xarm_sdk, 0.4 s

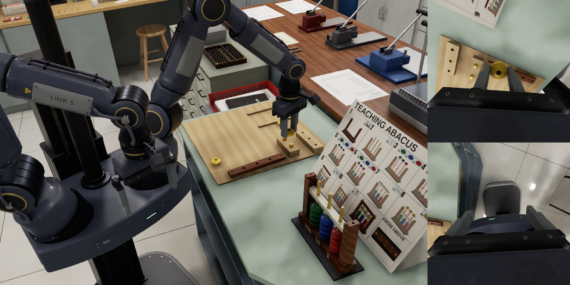R 308 16 1039, 0 0 -100, 0 -100 0, 110. L 225 568 909, 0 0 -100, 0 -100 0, 35. Base. Camera 927 -244 1613, -67 48 -57, 63 77 -9
right.set_servo_cartesian([308.5, 16.0, 1039.5, 179.9, 0.1, 0.0])
right.set_gripper_position(850)
left.set_servo_cartesian([225.4, 567.5, 909.0, 180.0, 0.2, 0.3])
left.set_gripper_position(267)
base.move(0.0, 0.0, 0.0)

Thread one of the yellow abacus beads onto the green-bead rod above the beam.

right.set_servo_cartesian([308.4, 16.0, 1039.5, 180.0, 0.0, 0.0])
left.set_servo_cartesian([314.9, 528.6, 934.7, 179.7, -0.1, -7.8])
left.set_gripper_position(0)
